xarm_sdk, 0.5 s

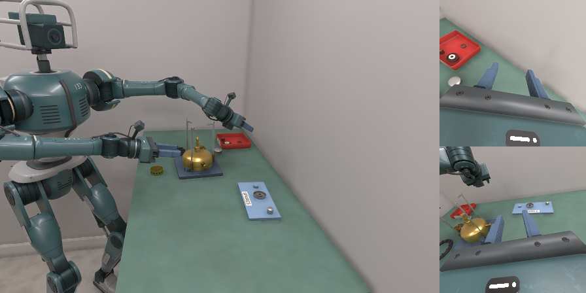R 561 98 203, 58 79 -21, 81 -59 0, 40. L 637 476 204, 30 79 -53, 93 -36 0, 59. Base. Camera 1139 -579 590, -47 79 -38, 85 52 4
right.set_servo_cartesian([560.6, 97.8, 202.7, 179.9, -78.1, 53.8])
right.set_gripper_position(307)
left.set_servo_cartesian([636.9, 476.0, 204.0, 179.8, -57.9, 69.3])
left.set_gripper_position(456)
base.move(0.0, 0.0, 0.0)

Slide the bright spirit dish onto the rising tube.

right.set_servo_cartesian([561.0, 97.4, 202.7, 180.0, -78.2, 53.7])
left.set_servo_cartesian([637.2, 475.7, 204.1, 179.8, -58.0, 69.2])
base.move(48.0, -61.1, 0.0)
